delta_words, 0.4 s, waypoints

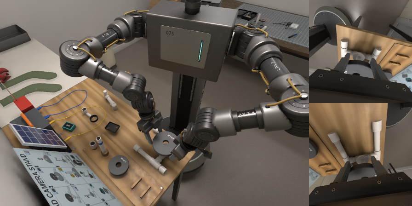R -13 728 462, 23 95 -21, 67 0 74, 61. L 80 725 380, -24 95 21, -66 0 -75, 61. Base. Camera 1587, -2 73 68, 100 2 0

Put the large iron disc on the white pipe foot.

R right 4 down 7 near 3 tipnear 1 tipright 1 close 1 L left 7 down 8 away 7 tipaway 1 cw 1 tipleft 1 close 1 B500500500
